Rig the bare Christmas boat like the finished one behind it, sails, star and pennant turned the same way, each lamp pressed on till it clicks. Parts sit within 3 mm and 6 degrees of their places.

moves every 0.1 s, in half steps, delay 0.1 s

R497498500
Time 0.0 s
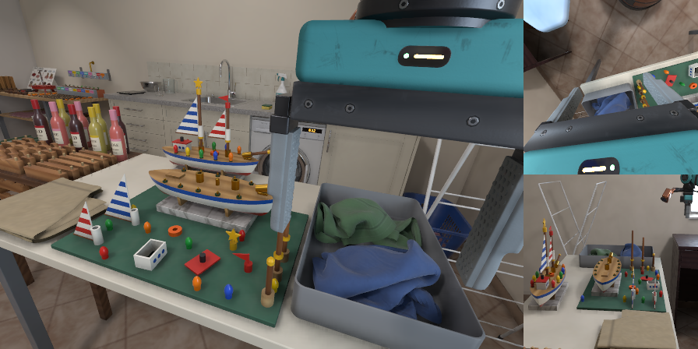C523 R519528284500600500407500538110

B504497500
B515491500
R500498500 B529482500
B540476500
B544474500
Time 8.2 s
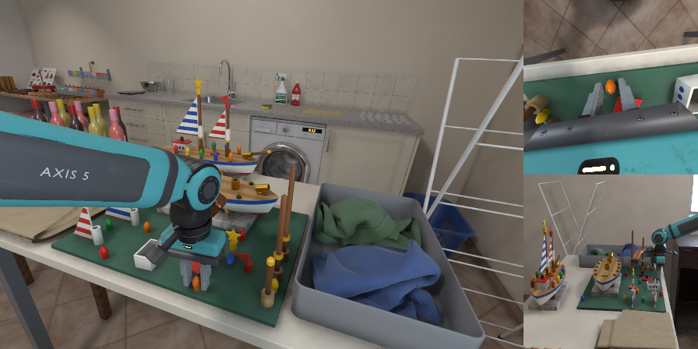C523 R472605345500600500402500522028

hold
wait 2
R500482503
R503464510
R511440532500502500500
R520426557501504502500
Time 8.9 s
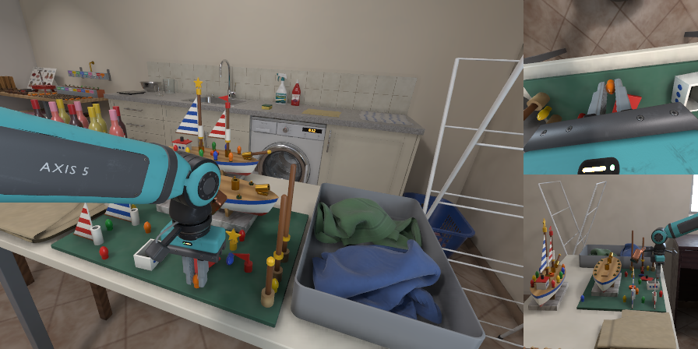C523 R472603346500600500402500522016

R526422583500506500500
R530424595500506500500
R532430601500508500500
R534434604500508500500
R534440607500508500500
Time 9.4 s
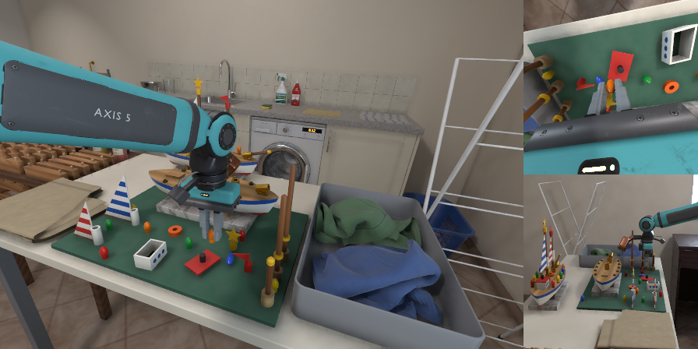C523 R478586364500600500403500526016

R534446611500508500500
R536452613502510499500
R537458614502508499500
R537464614502508499500
R536470617500508500500
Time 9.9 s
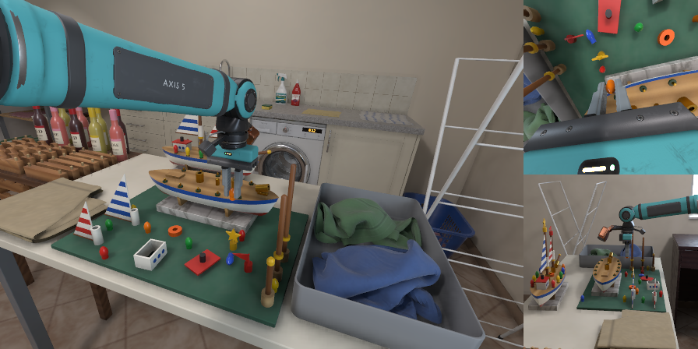C523 R487574390500600500405500533016

R538482619500508500500
R537494614500506500500
R530514595
R521526566503502500500
R510528535
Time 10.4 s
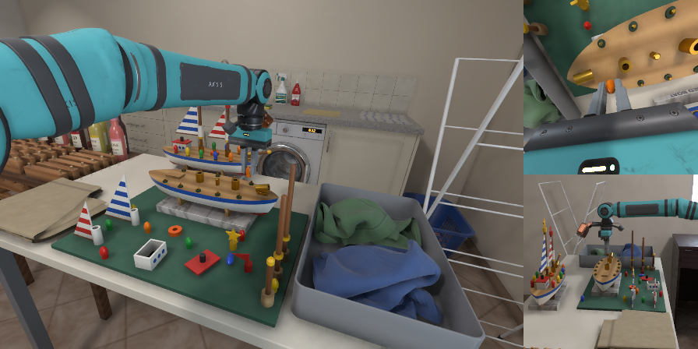C523 R495571417500600499407500537016

R504520512502502499500
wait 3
R499498498
hold
hold
R499500498
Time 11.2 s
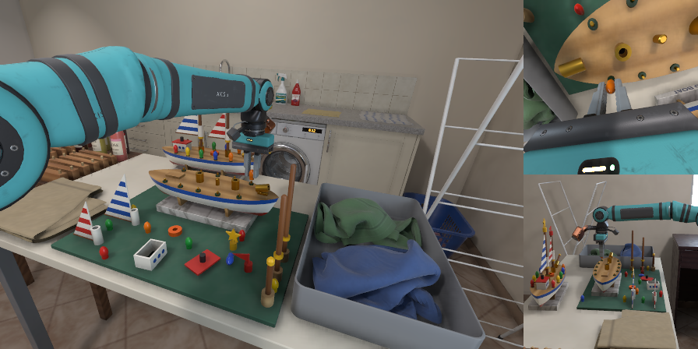C523 R497576421500600500408500538016

R499504498
R499508498
R499510498
R499514498
R499516498
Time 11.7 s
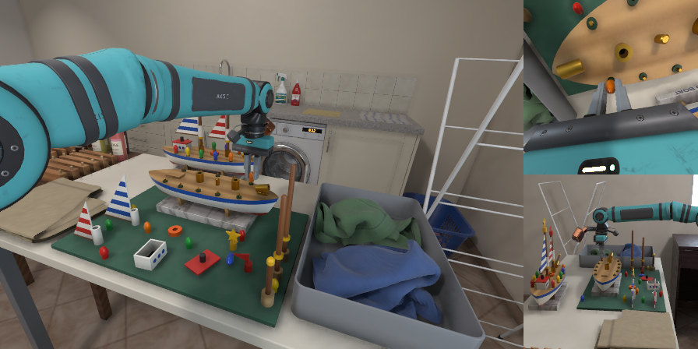C523 R496578421500600500408500538016

R500514500
hold
hold
R500500500500500500512
R500498500
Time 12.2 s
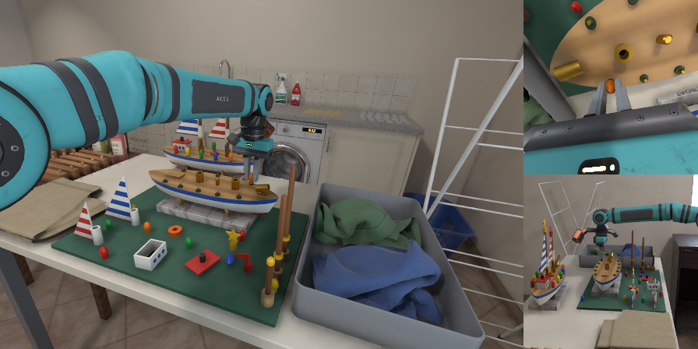C523 R496579421500600500408500538018

R499496498
hold
hold
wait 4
R499482498
R499466498
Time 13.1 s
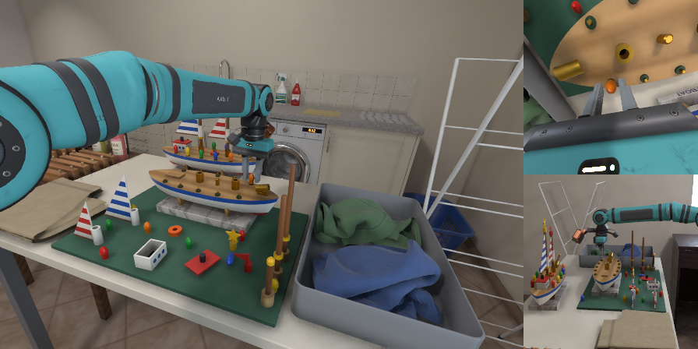C523 R497580422500600500408500538028

R497444492503500500500
R496436481504500499500
R492438449509500496500
R488454419514500495500
R483480396517500493500
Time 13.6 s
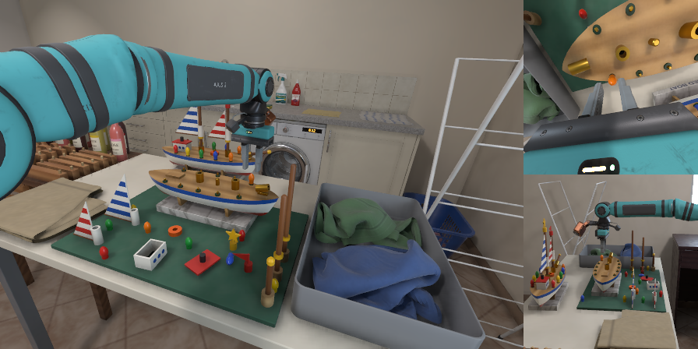C523 R496569418501600502408500538028

R482508391521500492500
R484540397523500491500
R486560406523500491500
R490580418520500490500
R490590433520500490500
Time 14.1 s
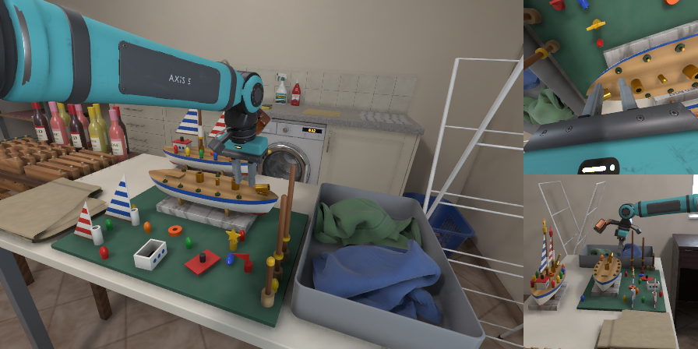C523 R493573395507598519408499538028

R494594455517500493500
R497586472514500495500
R500568490508500497500
R500544497
R500522500502500499500
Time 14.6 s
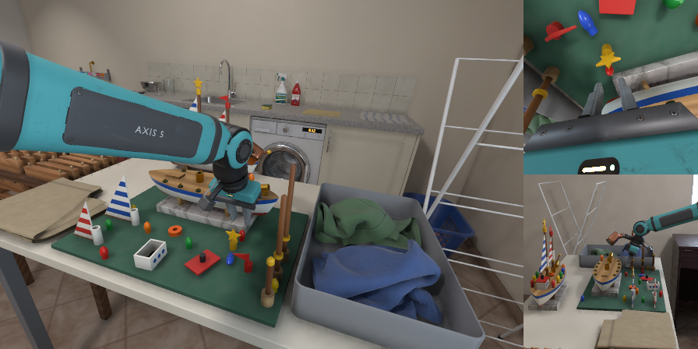C523 R492593385512594531408500538028

R498510501
R500504500
hold
R499498498
hold
